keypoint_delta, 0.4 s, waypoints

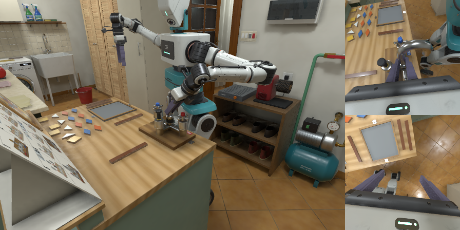R -338 222 1310, 0 100 0, -39 0 92, 128. L -19 366 831, -45 76 46, 71 0 70, 20. Base. Camera 481, -1 42 91, 100 2 0

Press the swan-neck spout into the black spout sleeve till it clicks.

R500500500 L504516498490496498502496510 B500500500
